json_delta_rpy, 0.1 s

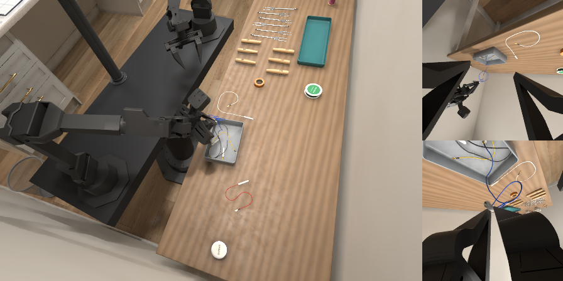R 426 -165 180, 33 67 -67, -90 44 0, 5. L 228 61 167, 57 -52 -64, 68 73 0, 66. Camera 653 -506 818, -28 38 -88, 90 42 -11

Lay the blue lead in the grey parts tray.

{"right": {"position": {"x": -1.9, "y": 5.1, "z": -13.7}, "rotation": {"roll": -1.1, "pitch": 0.8, "yaw": -0.7}, "grip": 0.00}}
